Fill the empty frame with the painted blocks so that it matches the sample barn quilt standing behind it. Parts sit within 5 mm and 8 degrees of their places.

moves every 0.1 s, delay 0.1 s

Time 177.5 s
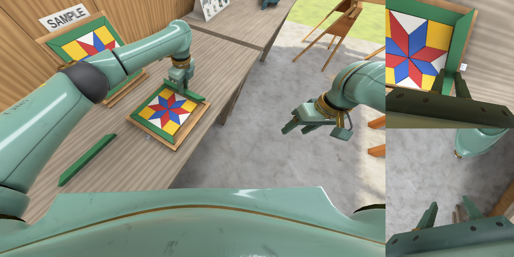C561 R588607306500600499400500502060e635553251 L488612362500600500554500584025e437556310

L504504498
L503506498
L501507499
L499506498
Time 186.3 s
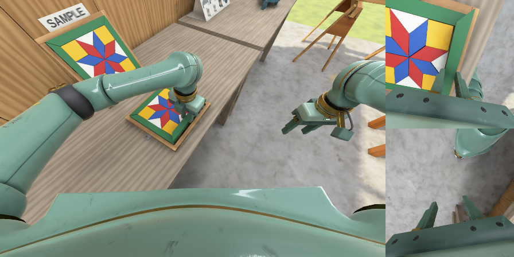C561 R588607306500600499400500502060e635553251 L493611323500600500584500446025e424567305

hold
L502502498
L503504497500501500500
L503506498
L500507500
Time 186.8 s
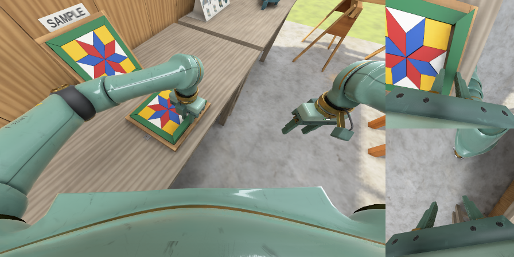C561 R588607306500600499400500502060e635553251 L494613323500600500584500446025e424568305

L498507501
L496505502
L497505501
L498506500
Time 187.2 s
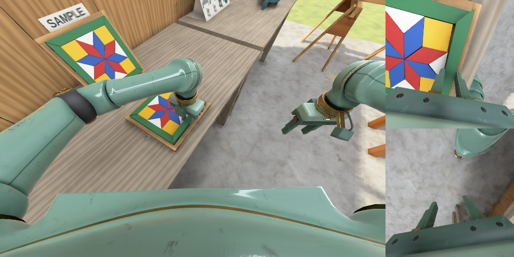C561 R588607306500600499400500502060e635553251 L493616323500600500584500446025e424570304

hold
L499502499
hold
L500500499
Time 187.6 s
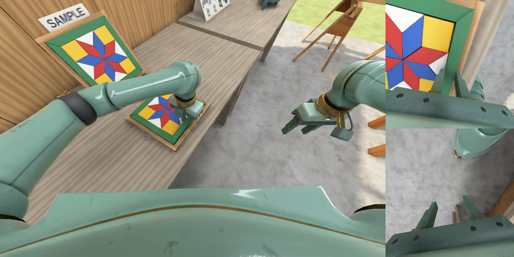C561 R588607306500600499400500502060e635553251 L493617323500600500584500446025e423571304

hold
hold
L500499499500500500510
L500499499500500500509
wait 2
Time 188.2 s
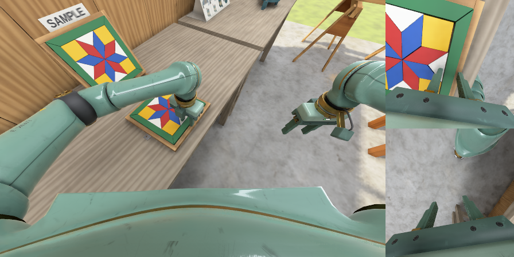C561 R588607306500600499400500502060e635553251 L493617323500600500584500446034e424571304

L500498500
L499489500
L498480499500500500537
L489479497
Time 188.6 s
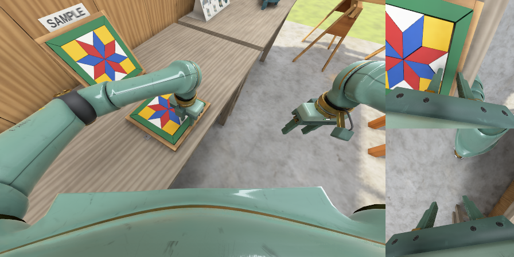C561 R588607306500600499400500502060e635553251 L492614323500600500584500446034e423568305

L477482494e478489499
L465481491e467489494
L457479489e460485491
L454478487e456482487
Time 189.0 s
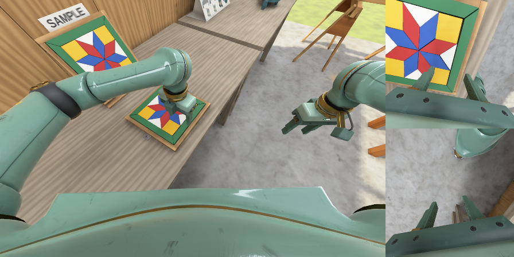C561 R588607306500600499400500502060e635553251 L482606320500600500584500446071e410562303

L452480487e456482484
L451481487e456483479
L451482487e457485475
L450483487e458485470
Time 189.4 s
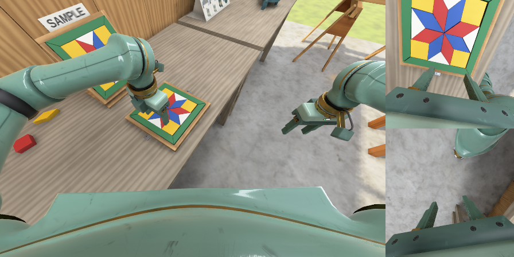C561 R588607306500600499400500502060e635553251 L462598315501600500584500446071e391556294

L450486487e460487466
L450488487e462488462
L449489487e464489458
L449491487e467489454
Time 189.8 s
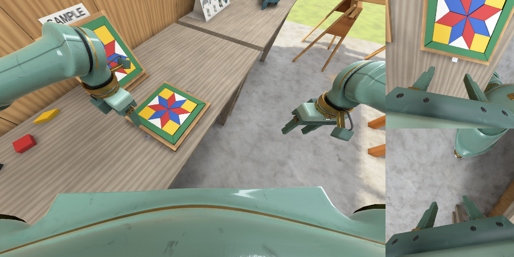C561 R588607306500600499400500502060e635553251 L442592310501600501584500446071e375551278

L448493486e471489451
L448495486
L449497486
L455498488
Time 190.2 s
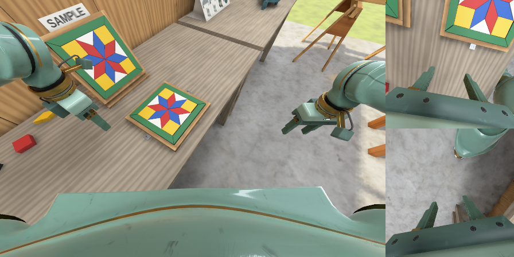C561 R588606306500600499400500502060e635553251 L420589304501600500584500446071e363545256

L462500490
L473500493
L483500496
L492500498
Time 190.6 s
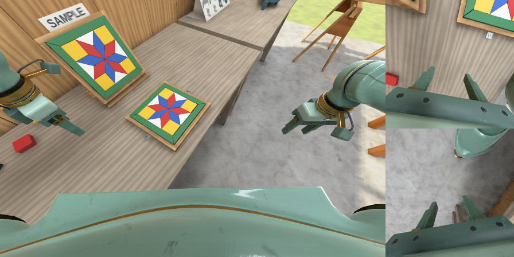C561 R588606306500600499400500502060e635553251 L406589301500600500584500446071e361540244

hold
hold
L500500500
hold
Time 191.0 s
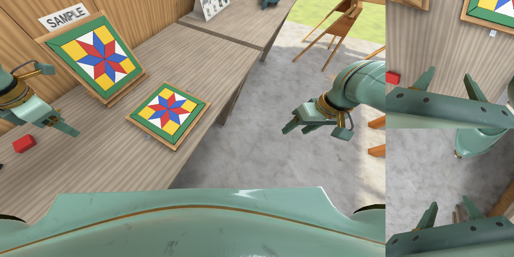C561 R588606306500600499400500502060e635553251 L405589300500600500584500446071e360540243

hold
hold
hold
hold
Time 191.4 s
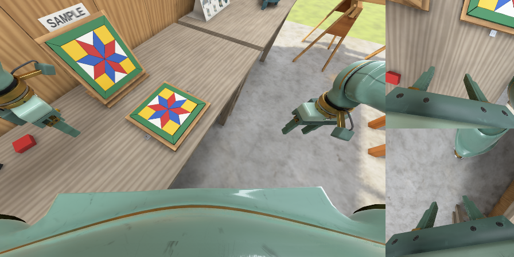C561 R588606306500600499400500502060e635553251 L405589300500600500584500446071e360540243

hold
hold
hold
hold
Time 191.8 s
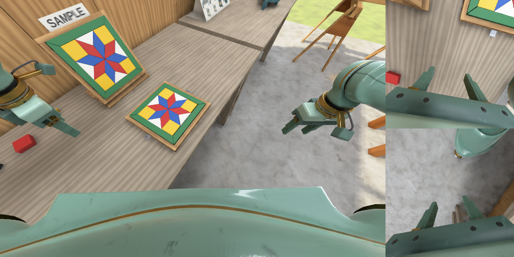C561 R588606306500600499400500502060e635553251 L405589300500600500584500446071e360540243

done
